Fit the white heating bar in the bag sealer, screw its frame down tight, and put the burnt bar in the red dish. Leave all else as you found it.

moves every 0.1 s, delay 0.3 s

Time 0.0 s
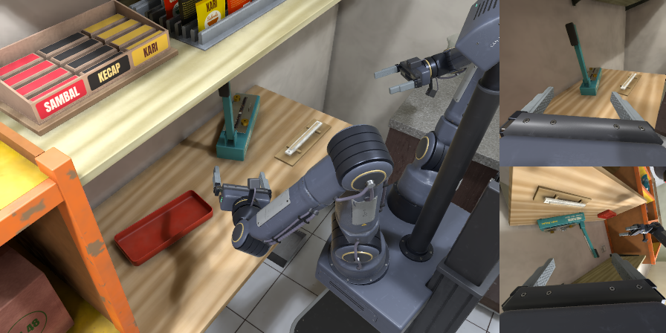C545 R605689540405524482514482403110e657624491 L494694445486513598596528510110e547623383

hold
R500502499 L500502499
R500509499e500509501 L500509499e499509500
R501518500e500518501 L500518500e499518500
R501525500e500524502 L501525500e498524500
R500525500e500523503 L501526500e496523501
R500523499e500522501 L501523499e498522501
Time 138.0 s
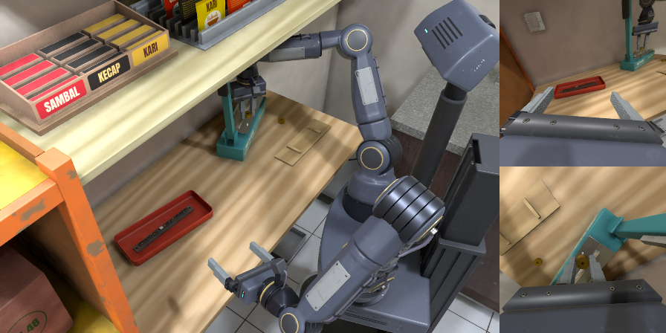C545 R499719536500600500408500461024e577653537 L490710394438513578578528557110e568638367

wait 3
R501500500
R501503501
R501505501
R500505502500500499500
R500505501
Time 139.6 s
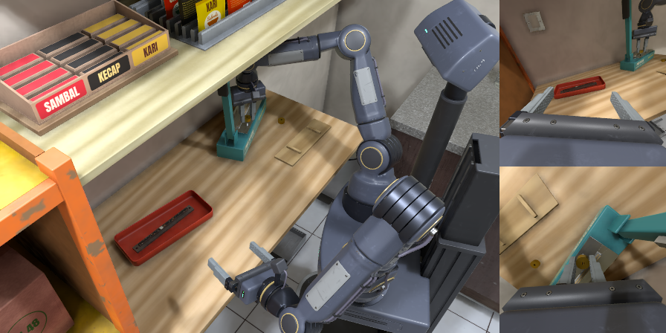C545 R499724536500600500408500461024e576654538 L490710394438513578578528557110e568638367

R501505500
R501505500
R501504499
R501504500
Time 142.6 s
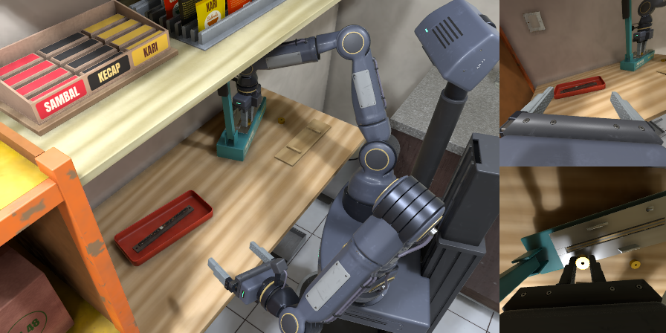C545 R499727537500600500557500582024e574648529 L490710394438513578578528557110e568638367

R501501499500554500500
R501501499500534500500
R501501499500513500500
hold
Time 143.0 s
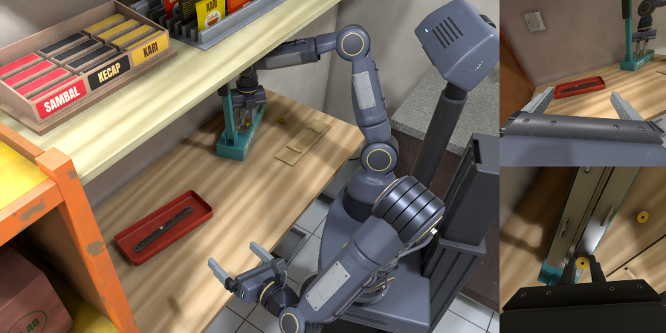C545 R499727537500600500599500515024e573647526 L490710394438513578578527557110e568638367

hold
hold
hold
hold
hold
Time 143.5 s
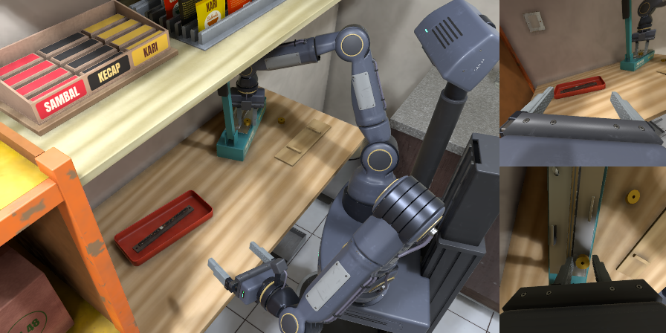C545 R499728536500600500600500494036e573646524 L490709394438513578578528557110e568638367

R501499501
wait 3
R501500500500478500500
R501500500500456500500
R501499500500445500500e502505510
R501499500500445500500
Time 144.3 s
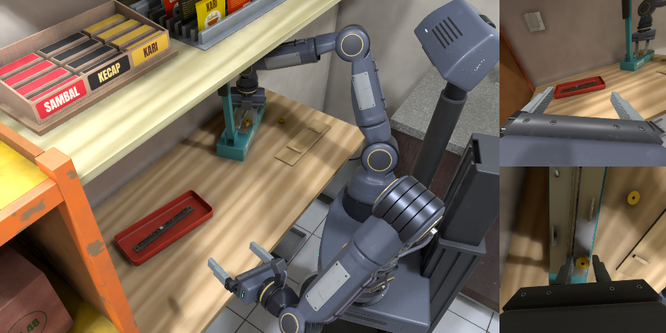C545 R499728537500600500600500494036e573646525 L490710394438513578578527557110e568638367

R501499500500445500500
R501499500500444500500
R501499500500445500500
R501499500500446500500
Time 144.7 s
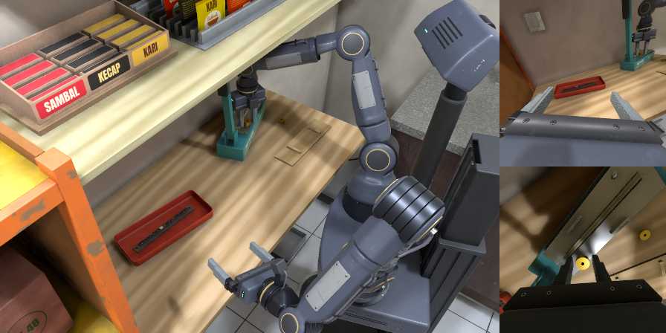C545 R499728537500600500581500559036e574648528 L490710394438513578578527557110e568638367

R501499500500446500500
R501500500500445500500
R501500500500444500500
R501500499500444500500e502506510
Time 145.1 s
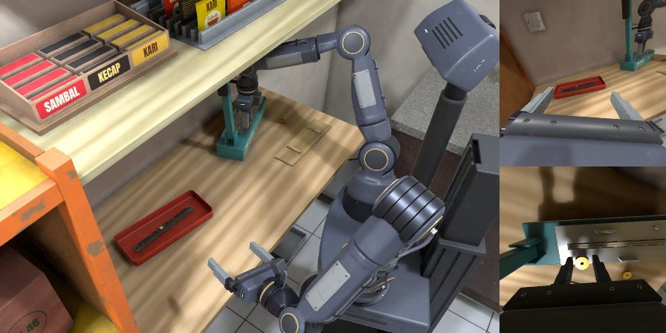C545 R499728537500600500515500599036e574649530 L490709394438513578578528557110e568638367

R501499500500444500500
R501499500500446500500
R501499500500446500500
R501500499500446500500
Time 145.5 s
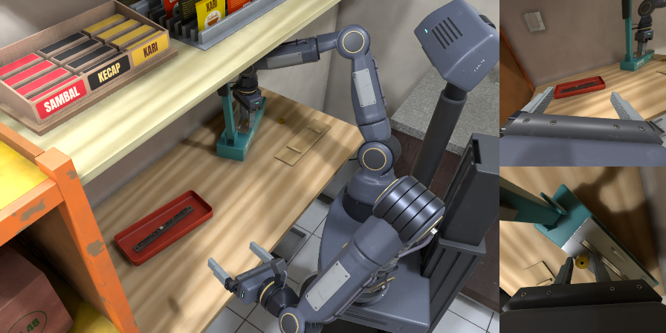C545 R499728537500600500439500580036e575651534 L490710394438513578578527557110e568638367

R501500500500446500500
R501499500500445500485
R501499500500445500500
R501499500500452500500
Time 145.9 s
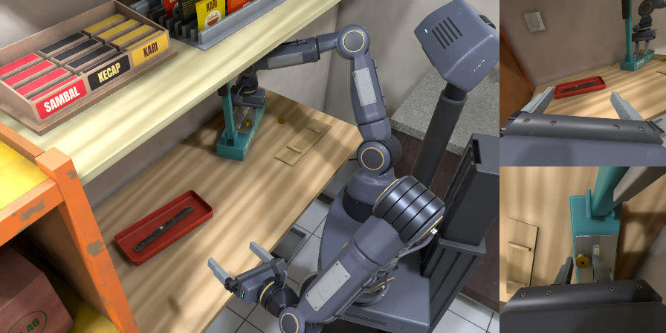C545 R499728537500600500401500514036e575653537 L490709394438513578578528557110e568638367

R501500500500489500500e501503505
R502499500500529500500
R501500500500551500496
R501500500500555500500
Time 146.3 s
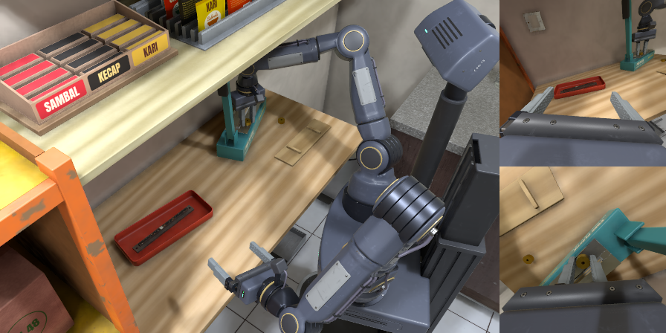C545 R499728537500600500419500442024e576655540 L490710394438513578578528557110e568638367

R501500500500555500500
R501500500500554500500
R501500500500555500500
R501500500500555500500
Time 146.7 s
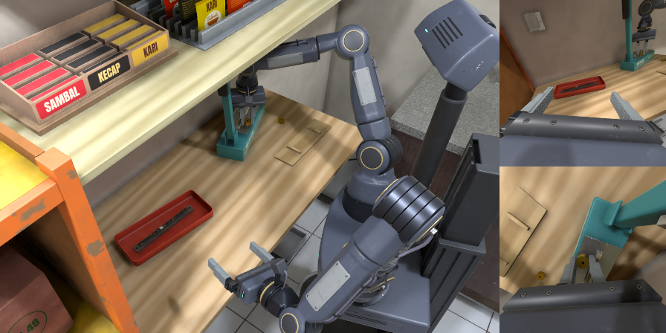C545 R499728537500600500400500495023e575654538 L490709394438513578578528557110e568638367

R500500500501556500500
R500500500501555500500
R500500500500556500500
R500500500500555500500e499497495
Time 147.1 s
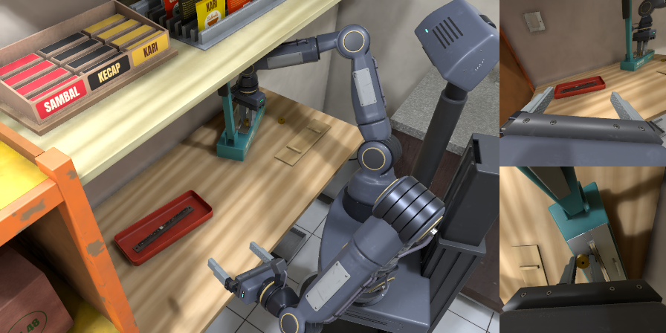C545 R499728537500600500425501566023e575651534 L490710394438513578578527557110e568638367

R500500501501555500500
R500500501501556500500
R500500501501554500500
R500500501501554500500
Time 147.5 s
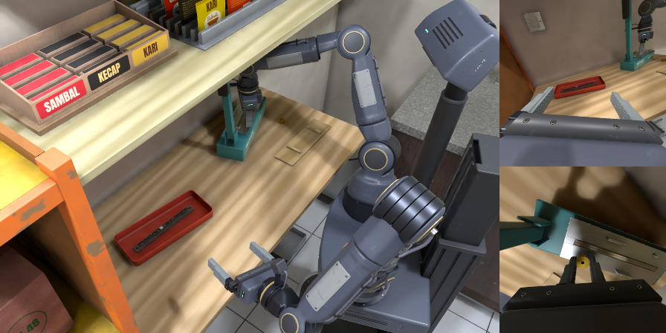C545 R499728536500600500494500600023e574649531 L490709394438513578578528557110e568638367

R500500501501555500500
R500500501500556500513
R500500502500556500500
R500500502501551499500
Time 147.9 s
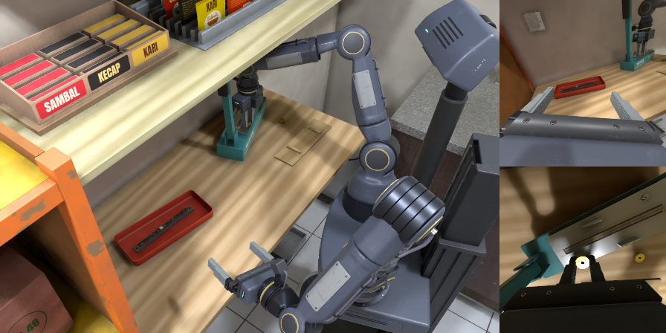C545 R499728536500600500566500575023e574648528 L490710394438513578578527557110e568638367

R501499501500533499500
R501499499500512500500
R502499500
hold
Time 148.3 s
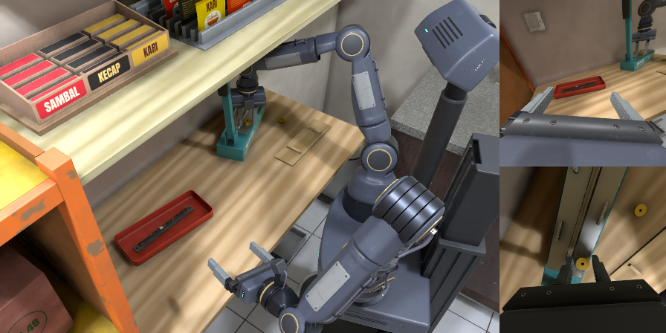C545 R499728537500600500600500506036e573646525 L490710394438513578578527557110e568638367

R501499500500500500500
hold
hold
hold
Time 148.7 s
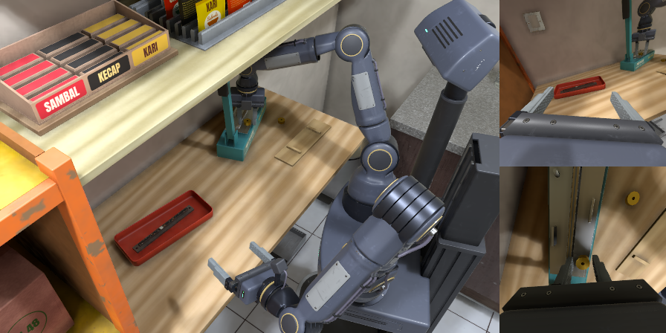C545 R499728537500600500600500495036e573646524 L490709394438513578578528557110e568638367

R501500500500478500500
R501500500500456500500e503504509
R501500500500446500500
R501499500500446500500
R501499500500446500500
R501499500500445500500
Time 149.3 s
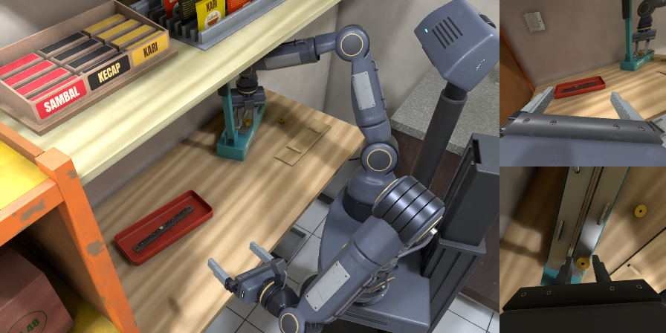C545 R499728537500600500597500525036e573647526 L490710394438513578578527557110e568638367

R501499500500445500500
R501499500500444500500
R501500500500446500500
R501500500500444500500
